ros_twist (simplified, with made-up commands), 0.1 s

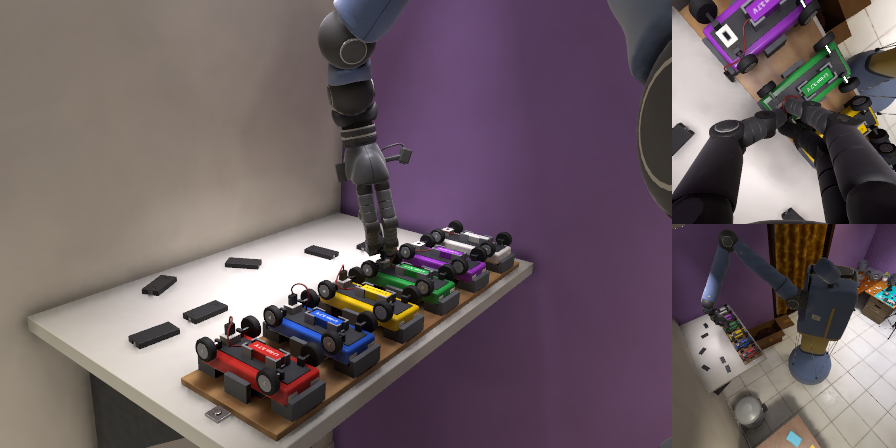R 246 -834 892, -22 9 -97, -14 98 12, 0, tips 0 -8 175, 15 10 179, -15 2 175. Base. Camera 356 109 1231, -4 -95 -31, -100 3 3

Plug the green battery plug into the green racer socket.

twist: {linear: {x: -0.003, y: -0.001, z: -0.007}, angular: {x: 0.00, y: 0.00, z: 0.00}}
gripper: {position: 0.000}
thumb: {thumb_x: 0.000, thumb_y: 0.039, thumb_z: -0.033}
index: {index_x: 0.000, index_y: -0.035, index_z: -0.025}
middle: {middle_x: 0.000, middle_y: -0.030, middle_z: -0.022}
cmd_vel: {linear: {x: 0.000, y: 0.000}, angular: {z: 0.00}}
